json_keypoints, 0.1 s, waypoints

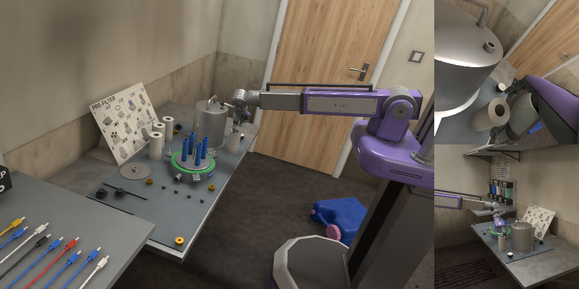R 662 -204 859, 0 0 -100, -12 -99 0, 74, tips 15 3 122, 24 92 122, 7 92 123, -8 31 78, -18 33 70. Base. Camera 533 1251 1555, 13 -86 -49, -96 -22 14
{"arm": {"points": [661.7, -204.2, 979.4, 667.6, -157.3, 859.5, 655.9, -250.4, 859.2], "thumb": [15.1, 3.1, 121.8], "index": [24.0, 91.7, 122.1], "middle": [6.6, 92.3, 122.8], "ring": [-8.4, 31.3, 77.9], "little": [-18.2, 32.6, 69.9]}, "base": [0.0, 0.0, 0.000]}

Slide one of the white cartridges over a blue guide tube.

{"arm": {"points": [661.5, -203.6, 978.2, 667.6, -157.0, 858.3, 655.7, -250.1, 858.2], "thumb": [15.3, 2.7, 121.7], "index": [24.1, 91.9, 122.0], "middle": [6.2, 92.2, 122.8], "ring": [-8.5, 31.4, 77.3], "little": [-18.0, 32.8, 70.4]}, "base": [-0.3, 0.3, 0.000]}
